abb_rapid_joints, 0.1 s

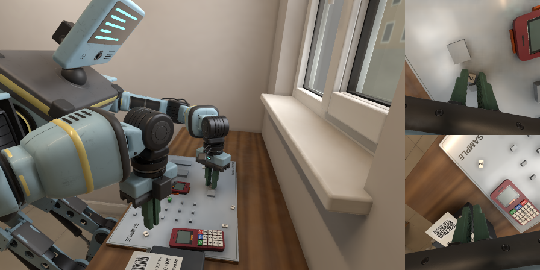R joints 134 59 -90 114 -82 96 -94, 477 -289 114, 0 0 -100, 52 86 0, 6. L joints 116 9 -79 71 79 -96 118, 588 22 27, 0 0 -100, -84 54 0, 16. Torso joints 281. Base. Camera 613 -682 460, -8 94 -34, 99 10 4
T_ROB_R: MoveAbsJ [134.5,59.1,-90.1,113.8,-82.0,95.6,-93.8], vmax, fine, tool0;
T_ROB_R: g_MoveTo 5.5;
T_ROB_L: MoveAbsJ [115.8,9.0,-79.0,71.4,78.5,-96.2,118.3], vmax, fine, tool0;
T_ROB_L: g_MoveTo 15.6;
Set_torso [280.9];
Set_base [0.0,0.0,0.0];

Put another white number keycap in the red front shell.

T_ROB_R: g_MoveTo 7.8;
T_ROB_L: g_MoveTo 7.6;
Set_base [0.0,-0.2,0.0];
